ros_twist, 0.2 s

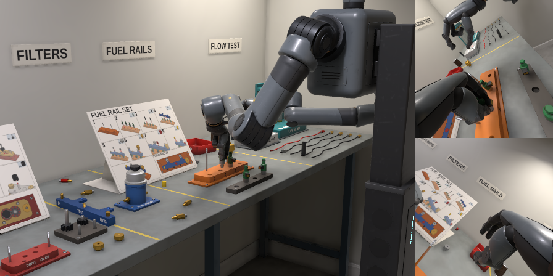R 552 -159 185, 61 13 -78, 76 17 62, 40, tips 17 18 123, 26 75 125, 6 75 125, -13 40 67. L 495 37 90, 0 0 -100, -41 91 0, 9, tips 16 -35 123, 25 -59 125, 6 -62 125, -13 -42 57. Base. Camera -554 1482 544, 60 -77 -21, -79 -61 0

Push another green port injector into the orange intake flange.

right_twist: {linear: {x: 0.000, y: 0.000, z: 0.000}, angular: {x: 0.00, y: 0.00, z: 0.00}}
right_gripper: {position: 0.040}
right_thumb: {thumb_x: 0.000, thumb_y: 0.000, thumb_z: 0.000}
right_index: {index_x: 0.000, index_y: 0.000, index_z: 0.000}
right_middle: {middle_x: 0.000, middle_y: 0.000, middle_z: 0.000}
right_ring: {ring_x: 0.000, ring_y: 0.000, ring_z: 0.000}
left_twist: {linear: {x: 0.042, y: -0.028, z: -0.014}, angular: {x: -0.03, y: -0.02, z: -0.40}}
left_gripper: {position: 0.000}
left_thumb: {thumb_x: 0.000, thumb_y: 0.000, thumb_z: 0.000}
left_index: {index_x: 0.000, index_y: 0.000, index_z: 0.000}
left_middle: {middle_x: 0.000, middle_y: 0.000, middle_z: 0.000}
left_ring: {ring_x: 0.000, ring_y: 0.000, ring_z: 0.000}
cmd_vel: {linear: {x: 0.000, y: 0.000}, angular: {z: 0.00}}
